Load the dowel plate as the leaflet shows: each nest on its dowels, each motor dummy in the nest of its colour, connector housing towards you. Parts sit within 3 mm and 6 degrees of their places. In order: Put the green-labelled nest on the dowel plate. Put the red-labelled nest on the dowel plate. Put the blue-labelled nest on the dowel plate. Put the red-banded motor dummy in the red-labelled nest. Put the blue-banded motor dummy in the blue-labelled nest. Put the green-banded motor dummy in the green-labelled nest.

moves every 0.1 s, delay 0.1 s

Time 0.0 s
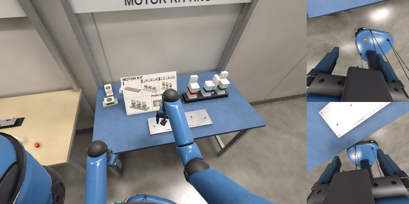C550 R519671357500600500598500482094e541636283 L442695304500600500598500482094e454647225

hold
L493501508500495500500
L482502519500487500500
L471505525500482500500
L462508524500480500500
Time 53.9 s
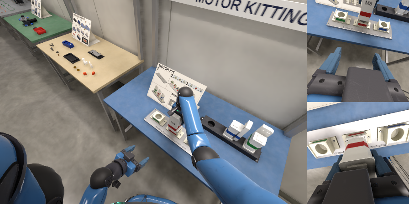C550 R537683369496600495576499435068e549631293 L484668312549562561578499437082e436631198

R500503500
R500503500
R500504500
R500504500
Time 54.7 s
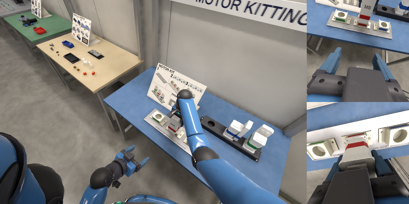C550 R537687369496600494576499435068e549631293 L484668312549562561578500437082e436631198

hold
hold
R500501500500500500520
hold
hold
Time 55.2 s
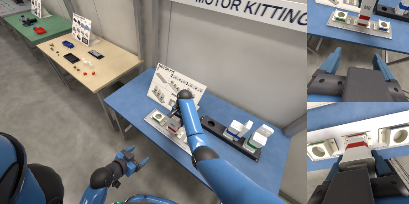C550 R537687369496600494576499435075e549630293 L484668312549562561578500437082e436631198

hold
hold
hold
R500492500
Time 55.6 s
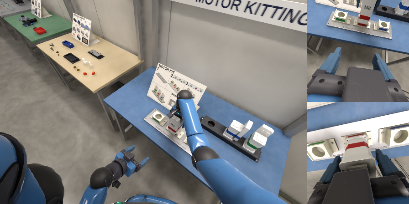C550 R537688369496600494576499435088e549631293 L484668312549562561578500437082e436631198

R501478500
R501465501
R501456501
R510460501502493500494
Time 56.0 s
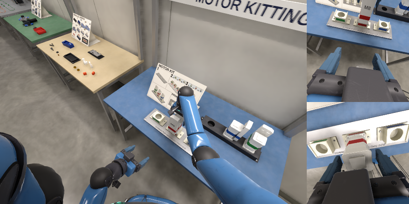C550 R538676369496600495576500435088e549629294 L484668312549562561578500437082e436631198

R527474500506483501500
R541485498509476501500
R548490497510474501500
R549492496511475501500
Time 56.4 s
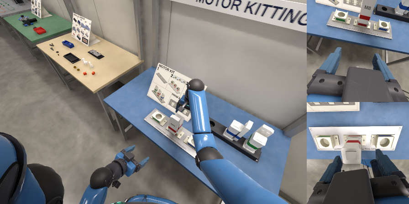C550 R551665369495600504591506459086e557633290 L484668312550562561578499437082e436631198

R548494495511476501500
R548494495510476500500
R547494494509476500500
R547495493509477500500
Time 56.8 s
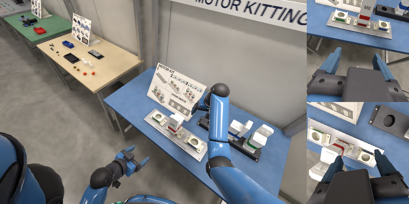C550 R573662367489598517599512497082e567636284 L484667312549562561578500437082e436631198

R548495493509478500500
R547496492509479501500
R547496491509480501500
R547496490508481500500
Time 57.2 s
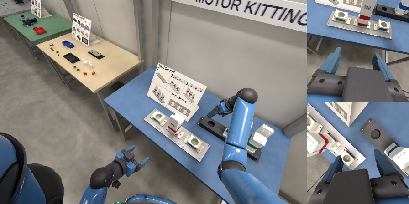C550 R594660364480595526594511532082e577636281 L484668312549562561578499437082e436631198

R547497490508481500500
R546498489508482500500
R547498488507483500500
R546499488506484500500
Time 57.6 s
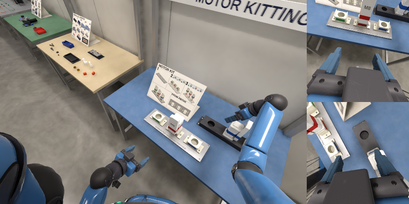C550 R618659359470590530579506561082e590632280 L484668312549562561578499437082e436631198

R543500488506486500500
R537503488505489500500
R529505490504491500500
R518505493503493500500
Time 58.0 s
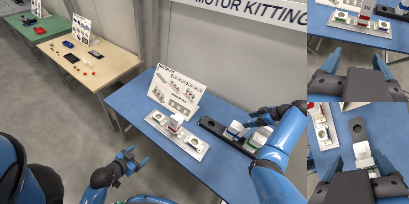C550 R634661354464588531566501575082e600626280 L484667312549562561578500437082e436631198

R507502497
hold
hold
hold
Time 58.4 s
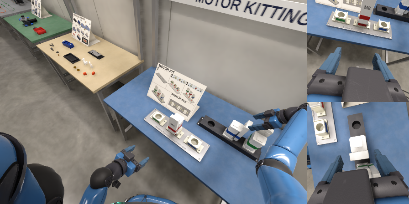C550 R636661353463587531564500577082e602625280 L484668312549562561578500437082e436631198

hold
R500513502
R498526504
R496530504
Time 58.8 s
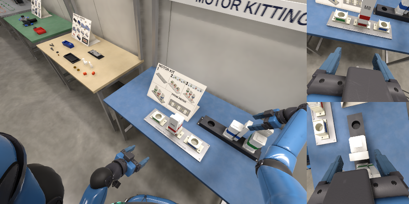C550 R636665354463587531564500577082e601625280 L484667312549562561578500437082e436631198

R495528504500501499500
R496522504
R497516503500500500460
R498508501500500500460
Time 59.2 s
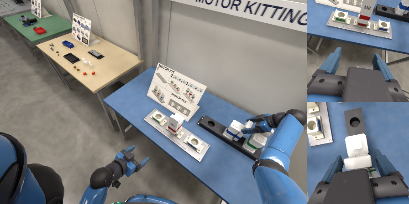C550 R634676355463588531565500576082e600626280 L484668312549562561578500437082e436631198

R499502500500500500460
hold
R500500500500500500467
hold
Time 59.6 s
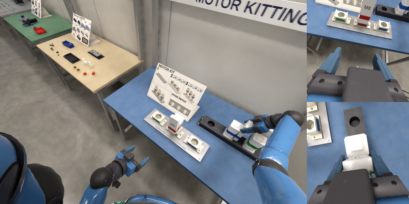C550 R634678356463588531564500576062e600626280 L484668312549562561578500437082e436631198

R500498500
R500489500
R500478500
R500470500
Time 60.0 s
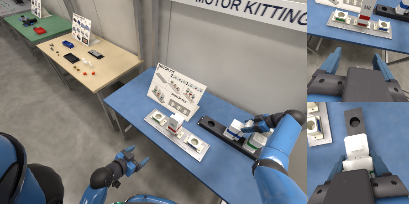C550 R634672356463588531565500576062e600626280 L484668312549562561578500437082e436631198

R497467499500502500500
R484472498500511500500
R469481496501521500500
R459488493501526500500
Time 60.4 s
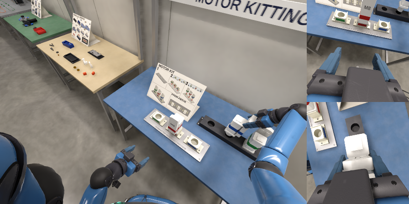C550 R627662355470588537577499564062e593633276 L484668312549562561578500437082e436631198

R454490491500528501500
R453492490500527501500
R453494490501527501500
R454495490501527501500
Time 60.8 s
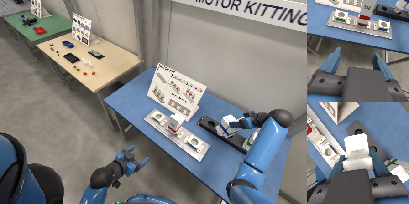C550 R607659350489588547597499526062e575645264 L484668312549562561578500437082e436631198

R454495489500526501500
R454495489500526501500
R453496489501527501500
R453497489501527501500
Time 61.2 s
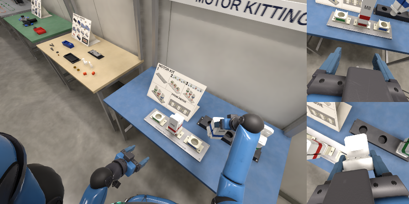C550 R586657345509588548599499484062e561649253 L484668312549562561578500437082e436631198

R454498489500527501500
R457501490500526501500
R462504491501524500500
R471508493500520500500
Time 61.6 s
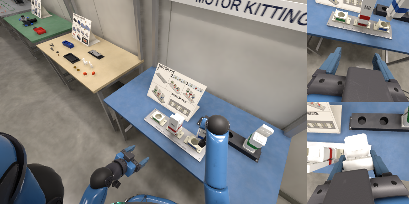C550 R566658340529587540582499443062e555650250 L484668312549562561578500437082e436631198

R481511496500514501500
R491508498501508501500
hold
R500499499500500500500
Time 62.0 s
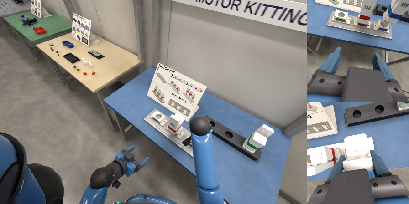C550 R562661339532587537576500435062e554650249 L484668312549562561578500437082e436631198

hold
hold
R498500499
R496502498500499500500
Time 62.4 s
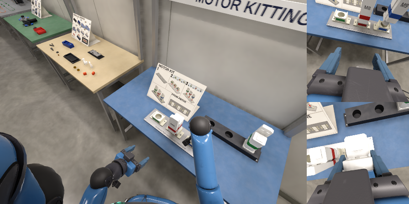C550 R562661339532587537576499435062e554650249 L484668312549562561578499437082e436631198

R497502498
R499502499
R500503500
R500504500
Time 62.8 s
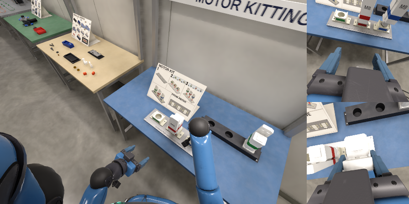C550 R561663339531587537577500436062e554650248 L484668312549562561578500437082e436631198

R500504500
R500503500
R500504499
R500504499
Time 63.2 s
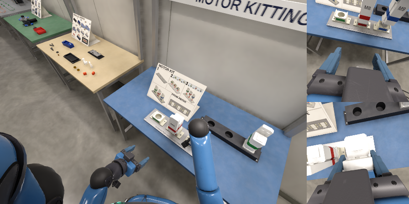C550 R561665339531587537577500436062e554651247 L484668312549562561578499437082e436631198

R500504499
R499504500
R499504500
R500504500
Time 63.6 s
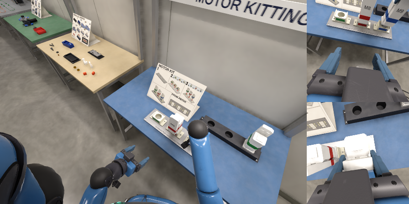C550 R561668339531587537577500436062e554651246 L484668312549562561578500437082e436631198

R500504499
R500503499
R500503500
R500504500
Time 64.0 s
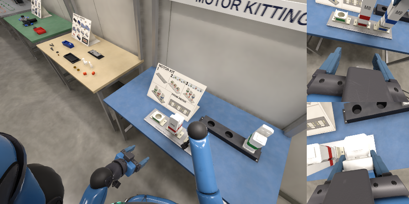C550 R561670339531587537577500436062e554651245 L484668312549562561578500437082e436631198

R500504499
R500504499
R499504500
R499504500
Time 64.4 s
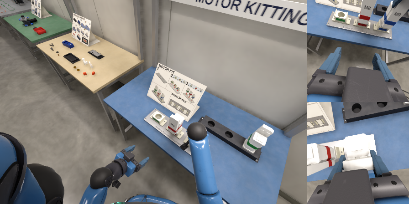C550 R561672339531587537577500436062e554651244 L484668312549562561578500437082e436631198

R500502500
hold
hold
hold
R500499500500500500500
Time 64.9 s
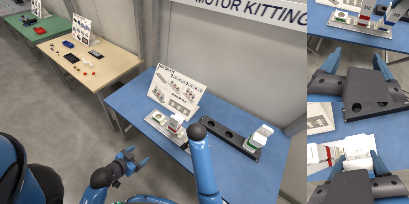C550 R561672339531587537577500436062e555651244 L484668312549562561578500437082e436631198

hold
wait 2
R500500500500500500520
hold
hold
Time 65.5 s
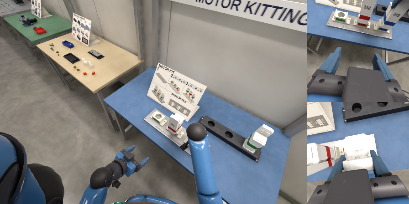C550 R561672339531587537577500436062e555651244 L484667312549562561578500437082e436631198

hold
hold
hold
R499497499
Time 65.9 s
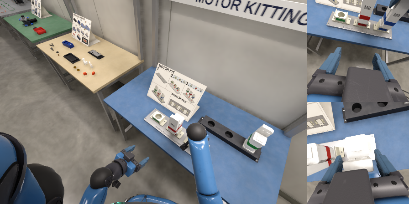C550 R561672339531587537577500436082e554651244 L484668312549562561578500437082e436631198

R497485497
R495472494
R493461492
R498458493500501500470
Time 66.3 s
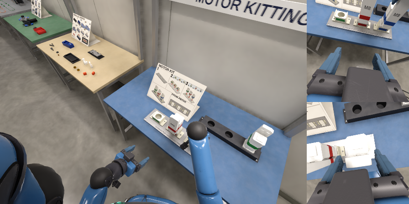C550 R559663337531587537577500436082e554651247 L484668312549562561578500437082e436631198

R518472497499506501500
R538490502499511503500
R548500505499512504500
R551504505499513503500
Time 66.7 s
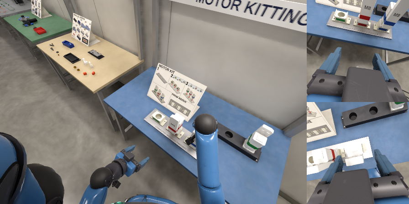C550 R573654337532589532568502427068e556649254 L484668312550562561578499437082e436631198

R552505505499514503500
R550505505499516504500
R549504505499517504500
R549504505499518504500
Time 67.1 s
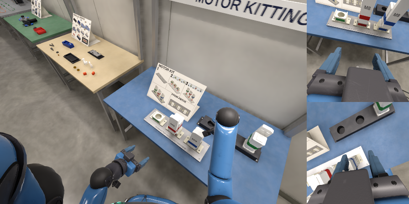C550 R595656339533592523548504413052e562647261 L484667312549562561578500437082e436631198

R550504504500520505500
R550504504500522505500
R550504505499524505500
R550503505499525506500
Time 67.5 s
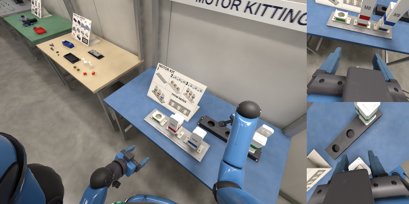C550 R618658341531595511516506402052e572642272 L484667312549562561578500437082e436631198

R549502505500526506500
R548501505500527506500
R548501506500528506500
R548500506500528506500
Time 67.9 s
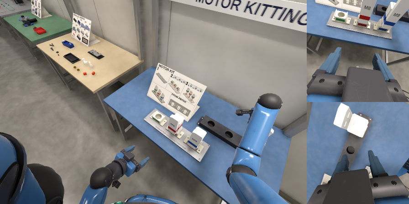C550 R637659343524597500480505402052e586632282 L484668312549562561578499437082e436631198

R545500507500527505500
R541502507500525505500
R530507506501520504500
R519511504501514502500
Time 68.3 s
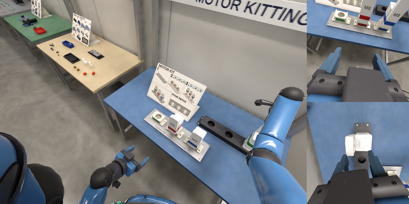C550 R657661346512599491441500420052e600617290 L484668312549562561578500437082e436631198

R508508502500507501500
hold
hold
hold
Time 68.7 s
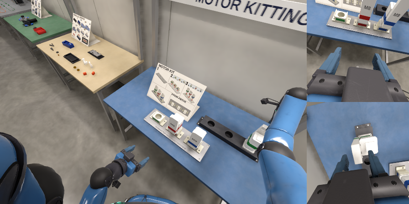C550 R659663347511599490436499423052e603615291 L484668312549562561578500437082e436631198

R500501500
R502512501501500499500
R502523501
R502527500
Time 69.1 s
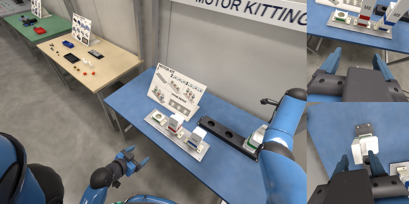C550 R660667347511599491436501423052e602615291 L484668312549562561578500437082e436631198

R502526499
R501521499
R501515499500501500460
R500507499500501500460
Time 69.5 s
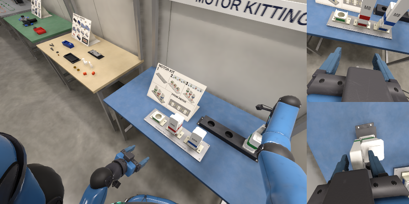C550 R660677347511599491436500424052e603615291 L484668312549562561578500437082e436631198

R500502500501500500460
hold
R500499500500500500460
hold
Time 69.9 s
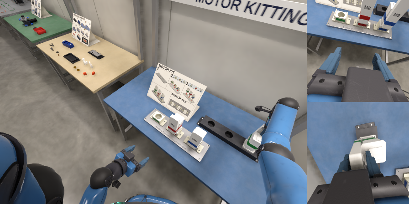C550 R661678347511599492435501424031e603615291 L484668312549562561578500437082e436631198

R500498500
R500489500
R500478500
R500470500
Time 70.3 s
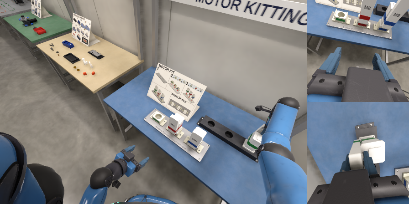C550 R660675347511599491435500424030e602615290 L484668312549562561578500437082e436631198

R497467502500498499500
R486473513500488499500
R472483525500477500500
R463489531499473500500
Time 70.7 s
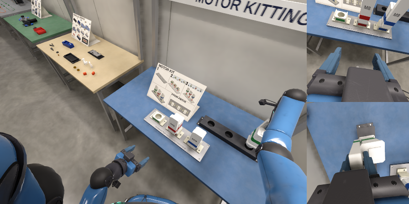C550 R654663353513599494450501413030e599616293 L484667312549562561578500437082e436631199

R460491532499472500500
R459492531500472501500
R458492529500473501500
R457492527500473500500
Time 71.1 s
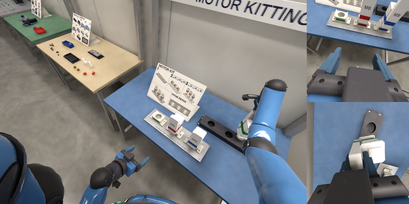C550 R638660364514599498486500401030e590617297 L484668312549562561578499437082e436631198

R456493526500473500500
R455494524500474500500
R454494523500474500500
R453494522499474500500
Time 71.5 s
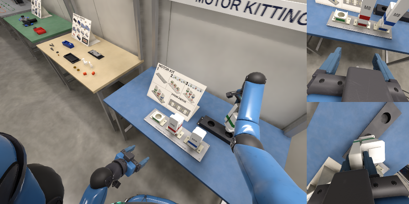C550 R618658376514599505528500404030e580618301 L484668312549562561578500437082e436631198

R452494521499474500500
R452494519500474500500
R452494518500474500500
R451495516500474500500
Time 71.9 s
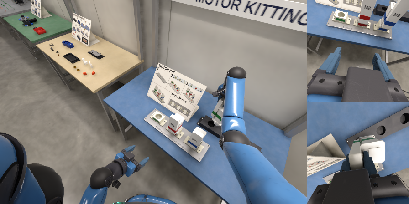C550 R594655386511599510567499426030e571617304 L484668312549562561578500437082e436631198

R451495515500475501500
R451496513500475500500
R450496512500474500500
R448496510499474500500
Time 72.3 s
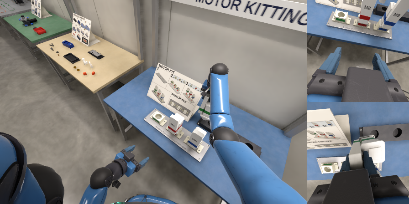C550 R575654391507599513589500454030e562616307 L484668312549562561578500437082e436631198

R448496508500475500500
R449497506500475500500
R449497504500475500500
R448498502500475500500
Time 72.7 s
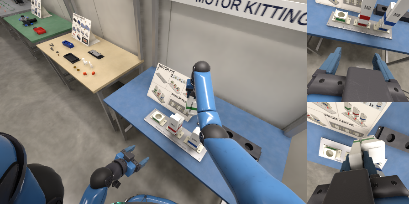C550 R549653395501599515600500497030e552614309 L484668312549562561578500437082e436631198

R448500500500475500500
R449501498500474500500
R448502495500474500500
R449503492500474500500
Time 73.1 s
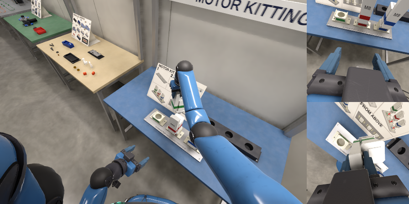C550 R528654394496599514595500532030e542612309 L484668312549562561578500437082e436631198

R451505488500474500500
R455507486500476500500
R462510485500478499500
R473513487500483499500
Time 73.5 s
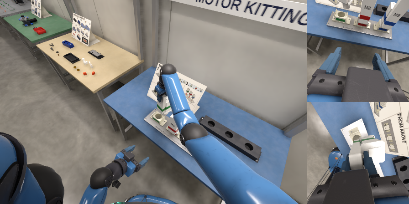C550 R507657389491599511576499565030e534612306 L484668312549562561578499437082e436631198

R484514490500488500500
R493508494500493501500
R499502498
hold
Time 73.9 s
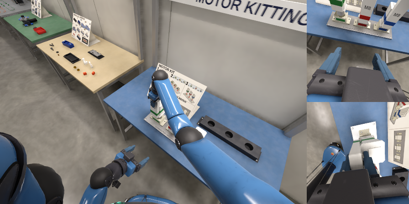C550 R501662385489599509564500577030e532614305 L484668312549562561578499437082e436631198

hold
hold
hold
R499498499500500499500
hold
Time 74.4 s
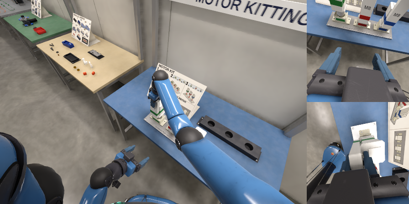C550 R501662385490599509564500577030e532614305 L484668312549562561578499437082e436631198

hold
hold
R501499500
R502501500501500500500
R502502499
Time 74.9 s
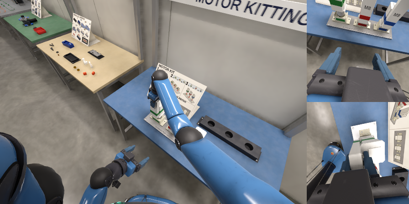C550 R501662385490599509564499577030e532614305 L484668312549562561578499437082e436631198

R501501499
R500500500
R500502500
R500503500
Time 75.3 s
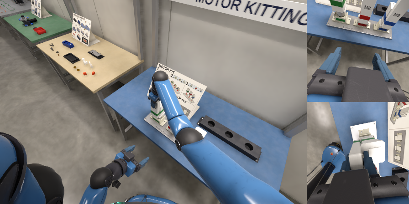C550 R501663385490599510564499577030e533615304 L484668312549562561578500437082e436631198

R500504499
R500504499
R500504500
R500504500
